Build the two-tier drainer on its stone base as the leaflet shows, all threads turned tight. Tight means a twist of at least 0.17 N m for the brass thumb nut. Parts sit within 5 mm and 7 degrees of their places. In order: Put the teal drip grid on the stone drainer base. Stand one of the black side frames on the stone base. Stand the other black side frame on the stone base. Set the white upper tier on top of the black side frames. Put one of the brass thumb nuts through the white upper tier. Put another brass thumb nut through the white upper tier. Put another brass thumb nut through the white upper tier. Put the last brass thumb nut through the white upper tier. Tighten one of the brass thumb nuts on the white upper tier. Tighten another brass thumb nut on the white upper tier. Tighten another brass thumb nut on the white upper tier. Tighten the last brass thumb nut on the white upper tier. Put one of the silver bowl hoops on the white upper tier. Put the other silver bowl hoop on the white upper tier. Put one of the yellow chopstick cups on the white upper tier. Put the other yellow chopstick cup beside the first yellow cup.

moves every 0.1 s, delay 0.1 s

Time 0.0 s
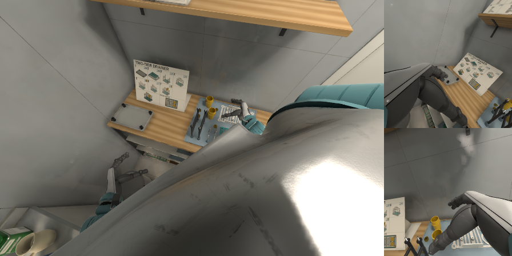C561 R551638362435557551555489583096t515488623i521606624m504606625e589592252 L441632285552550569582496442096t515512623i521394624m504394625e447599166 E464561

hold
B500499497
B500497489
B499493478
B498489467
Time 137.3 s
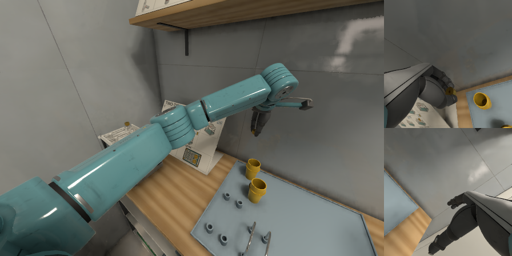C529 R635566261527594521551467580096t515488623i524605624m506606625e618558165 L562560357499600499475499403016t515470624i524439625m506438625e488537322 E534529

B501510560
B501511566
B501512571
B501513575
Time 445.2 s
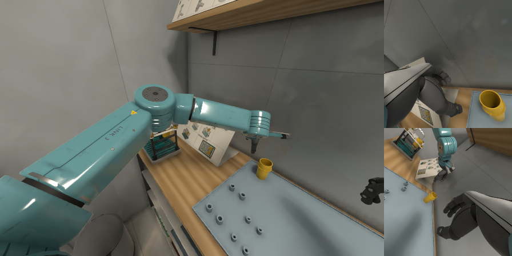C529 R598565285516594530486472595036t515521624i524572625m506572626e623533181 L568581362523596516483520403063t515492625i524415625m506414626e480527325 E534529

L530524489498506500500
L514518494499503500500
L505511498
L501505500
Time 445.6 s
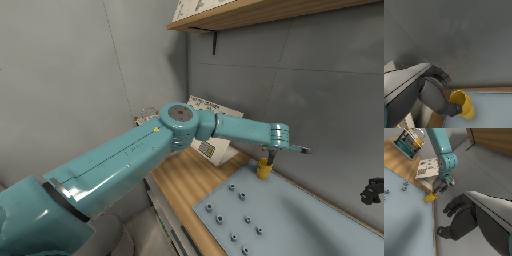C529 R598565285516594530486472595036t515521624i524572625m506572626e623533181 L582591356524597509474515405063t515492625i524415625m506414626e492535320 E534529

hold
L499500501
hold
hold
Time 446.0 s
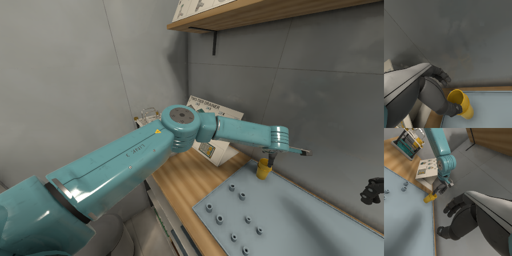C529 R598565285516594530486472595036t515521624i524572625m506572626e623533181 L582592356524597509474515405063t515492625i524415625m506414626e492536319 E534529

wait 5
L500502500
L500504500
L500507499e501500499
L500511498500500499500
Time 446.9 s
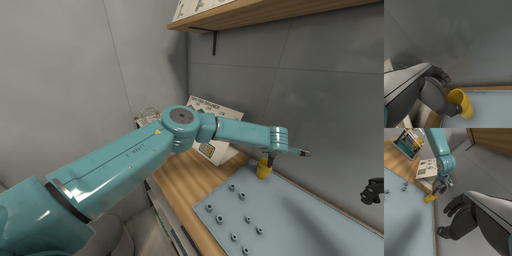C529 R598565285516594530486472595036t515521624i524572625m506572626e623533181 L582593356524597509474515405063t515492625i524415625m506414626e492537320 E534529

L500514498
L499516500
L500513500
L500508500
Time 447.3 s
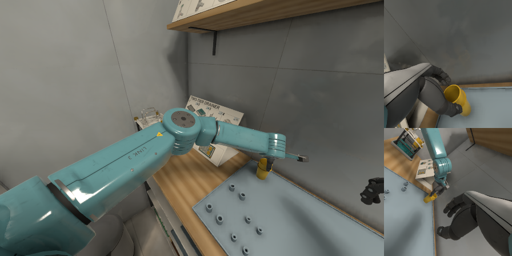C529 R598565285516594530486472595036t515521624i524572625m506572626e623533181 L582598355525597509474515405063t515492625i524415625m506414626e493539319 E534529

L500504500
hold
hold
hold
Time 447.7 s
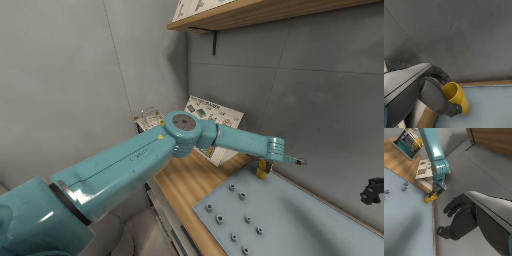C529 R598565285516594530486472595036t515521624i524572625m506572626e623533181 L582601355525597509474516405063t515492625i524415625m506414626e493540319 E534529

Lt500494500i500505500m500505500
hold
Lm500505500
Lt500496500i500505500m500506500
Lt500496500i500505500m500506500
Li500505500m500506500
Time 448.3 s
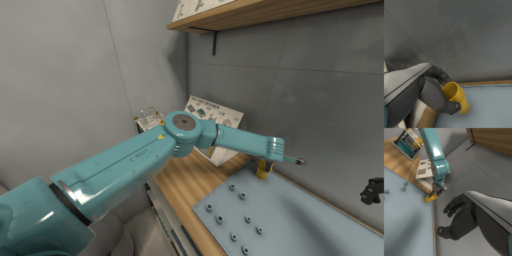C529 R598565285516594530486472595036t515521624i524572625m506572626e623533181 L582601355525597509474516405052t515487625i524420626m506420626e493540319 E534529

Lt500501500i500505500m500506500
Li500505500m500500499
Lt500498500i500501500m500501499
Lt500492499i500501500m500502499
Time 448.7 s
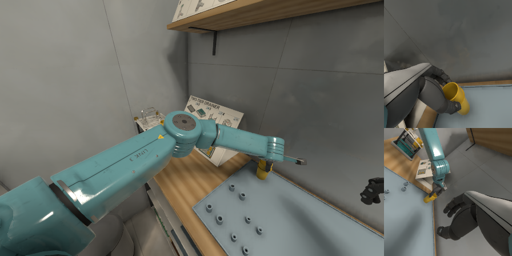C529 R598565285516594530486472595036t515521624i524572625m506572626e623533181 L582601355525597509474516405047t515487625i524426626m506425626e493540319 E534529

Lt501487498i500502499m500505499
Li499504499m500506499
Lt500489499i499506499m500507499
Lm500508498
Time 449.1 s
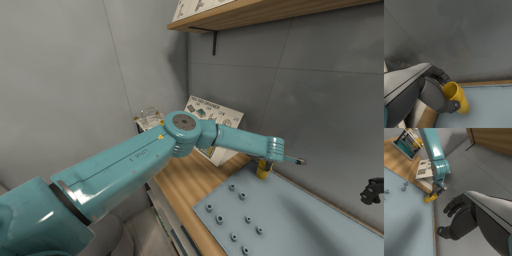C529 R598565285516594530486472595036t515521624i524572625m506572626e623533181 L582601355525597509474516405044t516484624i524425625m506425625e493540319 E534529

hold
Li500504499m500506498
hold
L500499500
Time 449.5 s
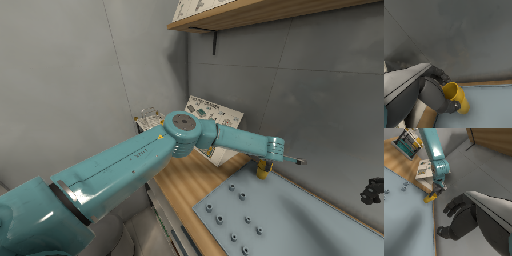C529 R598565285516594530486472595036t515521624i524572625m506572626e623533181 L582601355525597509474516405043t515485624i524426625m506426625e493540319 E534529

L500497500
L499491500
L497482501
L490471503500498500500
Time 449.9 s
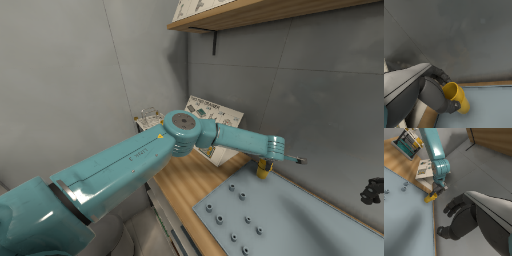C529 R598565285516594530486472595036t515521624i524572625m506572626e623533181 L582599355525597509474516405043t515485624i524426625m506426625e492539320 E534529

L478462507500495500500e480471509
L464457511500493500500
L453455514500492500500
L446457516499491500500
